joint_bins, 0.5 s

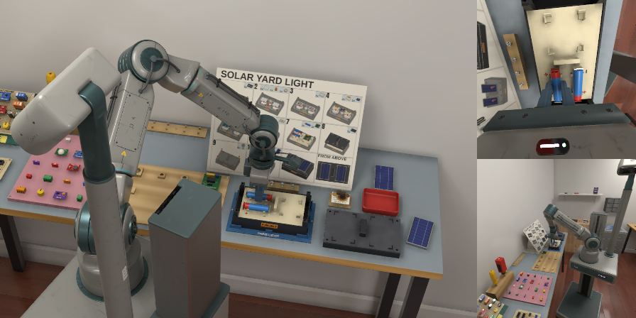R joints 68 54 -57 111 61 52 4, -99 -449 53, 0 0 -100, -32 95 0, 17. Torso joints 551. Base. Camera -643 791 1453, 32 -65 -69, -88 -47 3

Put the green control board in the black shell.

128 128 128 128 128 127 128 75 128 128 128 128
